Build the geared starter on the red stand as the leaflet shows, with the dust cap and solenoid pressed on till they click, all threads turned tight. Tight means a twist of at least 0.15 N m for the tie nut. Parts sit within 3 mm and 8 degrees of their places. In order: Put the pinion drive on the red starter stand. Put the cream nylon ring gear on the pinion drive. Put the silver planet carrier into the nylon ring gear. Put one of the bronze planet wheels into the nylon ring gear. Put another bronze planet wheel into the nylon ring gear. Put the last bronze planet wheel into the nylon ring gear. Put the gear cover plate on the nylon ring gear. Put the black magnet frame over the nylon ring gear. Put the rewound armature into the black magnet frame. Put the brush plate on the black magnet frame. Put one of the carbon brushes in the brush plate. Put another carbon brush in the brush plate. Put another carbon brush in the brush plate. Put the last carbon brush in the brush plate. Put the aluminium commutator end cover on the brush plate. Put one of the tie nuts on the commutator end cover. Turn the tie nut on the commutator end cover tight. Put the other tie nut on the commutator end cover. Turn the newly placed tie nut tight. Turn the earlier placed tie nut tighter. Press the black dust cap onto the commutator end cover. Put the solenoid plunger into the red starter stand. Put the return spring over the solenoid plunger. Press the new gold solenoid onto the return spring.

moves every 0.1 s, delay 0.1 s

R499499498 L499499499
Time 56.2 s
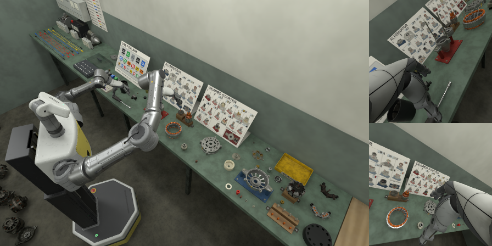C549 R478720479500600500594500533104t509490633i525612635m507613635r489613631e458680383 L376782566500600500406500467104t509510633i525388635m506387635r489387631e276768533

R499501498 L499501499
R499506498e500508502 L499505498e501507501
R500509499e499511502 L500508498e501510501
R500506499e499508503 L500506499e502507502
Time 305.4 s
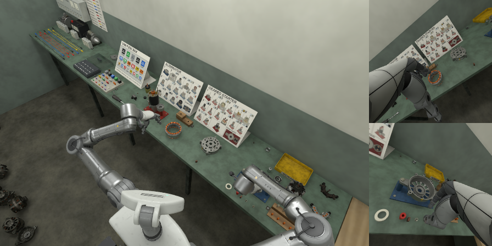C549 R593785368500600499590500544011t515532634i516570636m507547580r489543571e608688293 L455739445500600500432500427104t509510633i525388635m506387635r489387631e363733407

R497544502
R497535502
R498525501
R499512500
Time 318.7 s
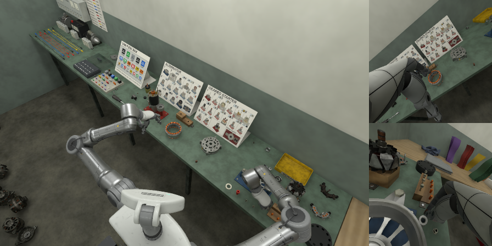C549 R620803358518598504557493418000t517541635i517561636m507548572r489544564e611713306 L455739445500600500432500427104t509510633i525388635m506387635r489387631e363733407

R490454506500485500500
R489459508500483500500
R488462509500482501500
R488463509500481501500
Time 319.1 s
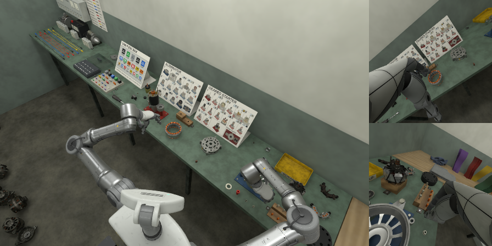C549 R615781362516598509576493435000t517541635i517561636m507548572r489544564e609696300 L455739445500600500432500427104t509510633i525388635m506387635r489387631e363733407

R488463508500481501500
R488463508500482501500
R488463509501482500500
R489463509501482500500
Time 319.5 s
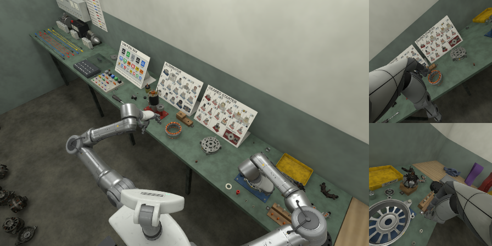C549 R610767366512598512590494456000t517541635i517561636m507548572r489544564e608688296 L455739445500600500432500427104t509510633i525388635m506387635r489387631e363733407

R489464508500481501500
R489464508500482501500
R489466508501483501500
R491471506500485501500
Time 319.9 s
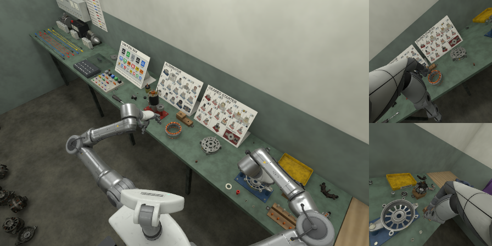C549 R604751371508599515598495483000t517541635i517561636m507548572r489544564e606680290 L455739445500600500432500427104t509510633i525388635m506387635r489387631e363733407

R493477505500488501500e496490492
R495483503501492500500
R497490501501496500500
hold
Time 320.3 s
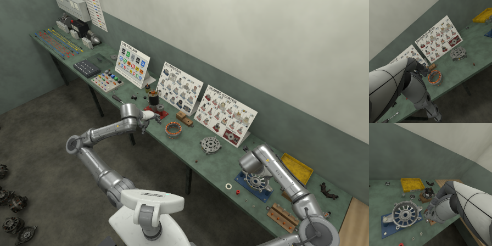C549 R601741374504599516600495502000t517541635i517561636m507548572r489544564e605676286 L455739445500600500432500427104t509510633i525388635m506387635r489387631e363733407

hold
hold
B500501500
B500504500
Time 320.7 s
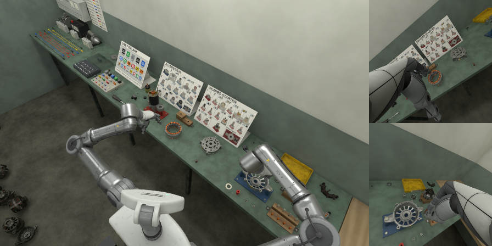C549 R601740374504599517600496503000t517541635i517561636m507548572r489544564e605675285 L455739445500600500432500427104t509510633i525388635m506387635r489387631e363733407

B501509500
B501513500
B502518500
B502522500
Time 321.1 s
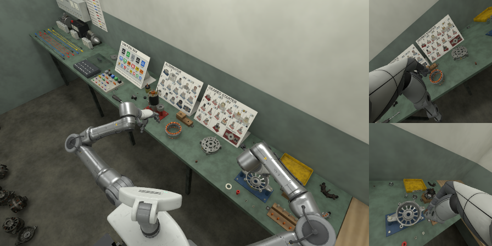C549 R597740378504598517600496503000t517541635i517561636m507548572r489544564e601675290 L451739449500600500432500427104t509510633i525388635m506387635r489387631e359733411

B502527500
B503531501
B503535501
B503539500
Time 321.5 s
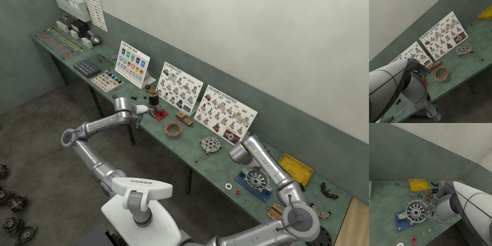C549 R589740387504598517600496503000t517541635i517561636m507548572r489544564e594675297 L443738458500600500432500426104t509510633i525388635m506387635r489387631e353733418

B504542500
B504546501
B504550501
B505552500
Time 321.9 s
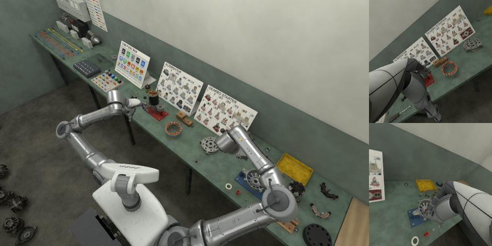C549 R576740401504598517600496503000t517541635i517561636m507548572r489544564e582675311 L430739472500600500432500426104t509510633i525388635m506387635r489387631e340733432

B505555501
B505558501
B505561501
B505563501
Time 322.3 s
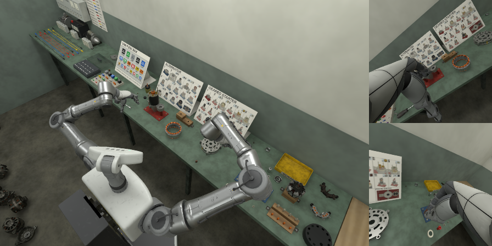C549 R559740420504598517600496503000t517541635i517561636m507548572r489544564e566675329 L413739491500600500432500426104t509510633i525388635m506387635r489387631e323733450

B506564500
B506566500
B506568501
B506568501
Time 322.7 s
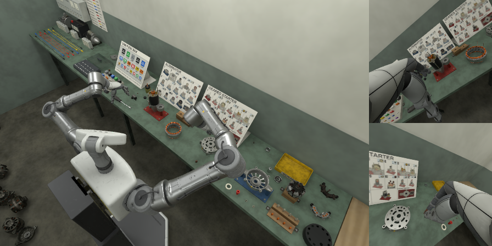C549 R537740445504599517600496503000t517541635i517561636m507548572r489544564e541675356 L390739515500600500433500426104t509510633i525388635m506387635r489387631e299733476

B506569501
B506570501
B506570501
B506569501
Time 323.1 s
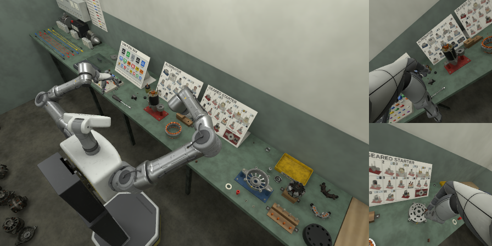C549 R518740465504599517600496504000t517541635i517561636m507548572r489544564e525675373 L372739535500600500433500426104t509510633i525388635m506387635r489387631e283733493

B506569501
Rt500507498r500501500 B506568500
B506567500
B506565501
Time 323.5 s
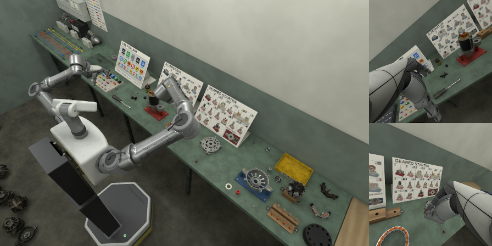C549 R497740487504599517600496504000t517541635i517561636m507548572r489545564e505675396 L351739557500600500433500426104t509510633i525388635m506387635r489387631e262733515

B505563501
B505562501
B505560501
B505557501
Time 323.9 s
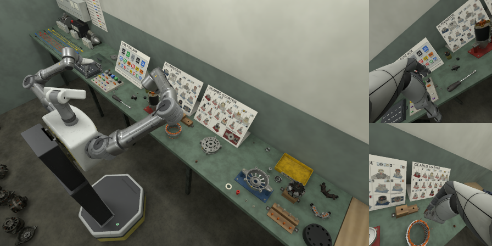C549 R478740508504599517600496504000t517541635i517561636m507548572r489545564e485675417 L331739577500600500433500426104t509510633i525388635m506387635r489387631e242733535

B505554500
Rt500508497 B505551500
Rt500508497 B504548501
Rt500508498 B503545501
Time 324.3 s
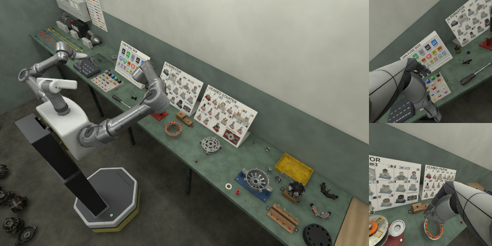C549 R462740526504599517600496504000t517541635i517561636m507548572r489545564e469675435 L315739595500600500433500426104t509510633i525388635m506387635r489387631e225732553

Rt500507498 B503541500
Rt500508498 B504537500
Rt500508498 B503533501
Rt500508498 B502529500
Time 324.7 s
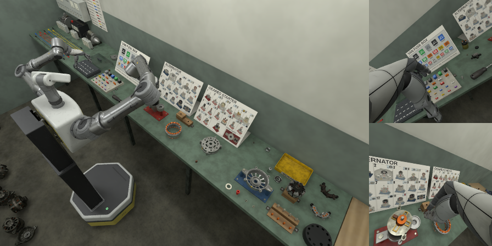C549 R448740540504599517600496504000t517541635i517561636m507548572r489545564e454675451 L301739609500600500433500425104t509510633i525388635m506387635r489387631e210732569

Rt500508497 B502525500
Rt500508497 B502520500
Rt500508497 B502516500
Rt500507498 B501512500
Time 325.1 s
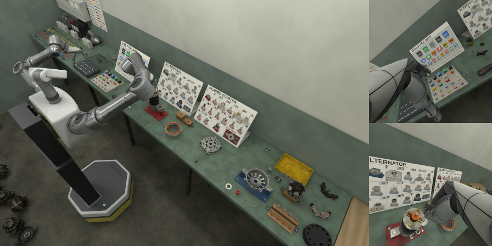C549 R442740547504599517600496504000t517541635i517561636m507548572r489545564e447675458 L295739616500600500433500425104t509510633i525388635m506387635r489387631e204732576

Rt500507498 B500507500
Rt500507498
Rt500508498
hold
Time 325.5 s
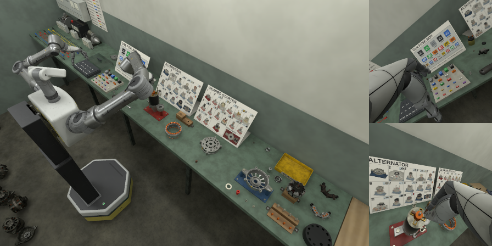C549 R440740548504599517600496504000t517541635i517560636m507548572r489545564e446675459 L293739617500600500433500425104t509510633i525388635m506387635r489387631e202732577

hold
hold
hold
hold
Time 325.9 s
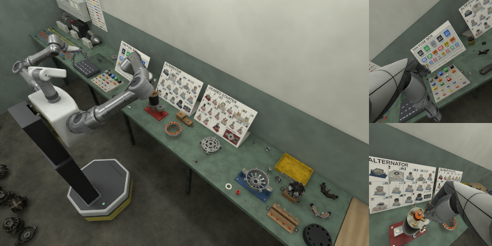C549 R440740548504599517600496504000t517541635i517560636m507548572r489545564e446675460 L293739617500600500433500425104t509510633i525388635m506387635r489387631e202733577

hold
R504507496
R508514494
R510519493
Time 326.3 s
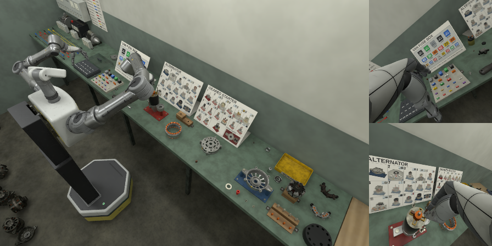C549 R442743547504598517600496504000t517541635i517560636m507548572r489545564e447677459 L293739617500600500433500425104t509510633i525388635m506387635r489387631e202733577

R509521493
R505519495
R501516497
R500508498
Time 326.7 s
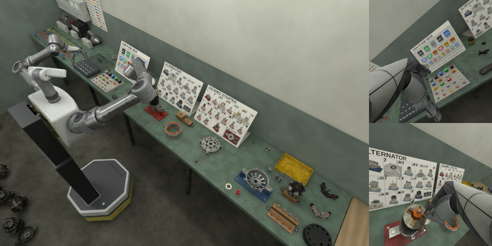C549 R445751546503599517600496504000t517541635i517560636m507548572r489545564e449680458 L294739617500600500433500425104t509510633i525388635m506387635r489387631e202733577

hold
hold
hold
R500501498501501501500
R500503498502500500500
